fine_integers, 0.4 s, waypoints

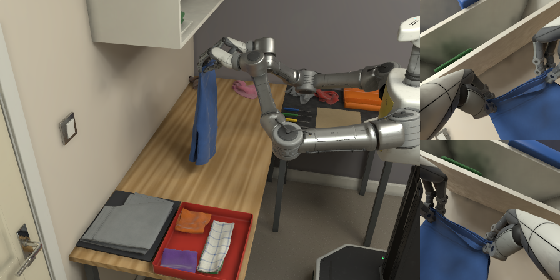R 836 -131 524, 72 23 -65, 69 -10 72, 0, tips 17 39 135, 26 54 136, 7 56 137, -11 52 132. L 842 17 540, 70 -15 -70, -69 11 -72, 0, tips 17 -42 135, 26 -56 136, 9 -58 137, -11 -51 132. Base. Camera 423 1569 1195, 21 -82 -53, -97 -25 0
83609,-13123,52379,18107,18048,10411,0,1660,3898,13456,2569,5397,13566,725,5561,13740,-1144,5177,13165,84191,1732,54008,-16240,19247,-8386,0,1699,-4151,13477,2604,-5626,13639,855,-5826,13700,-1141,-5126,13163,0,0,0

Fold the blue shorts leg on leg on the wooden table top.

83590,-13157,52410,18101,18039,10422,0,2262,8408,10951,1750,2739,12082,546,3858,12793,-1141,5150,13153,84150,1769,54065,-16228,19253,-8387,0,2353,-8649,10885,1797,-2864,12187,501,-4016,12707,-1141,-5209,13160,0,-2,-2
